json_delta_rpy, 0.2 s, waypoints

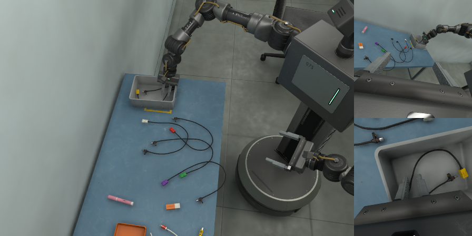R 494 -577 51, 35 13 -93, 70 -70 17, 22. L 421 75 321, 29 -91 -30, -91 -36 22, 110. Camera 1011 307 1342, -30 -46 -83, -80 59 -4

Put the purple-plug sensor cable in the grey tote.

{"right": {"position": {"x": -1.2, "y": -0.5, "z": 19.8}}, "left": {"position": {"x": -0.1, "y": 0.1, "z": 0.1}}}
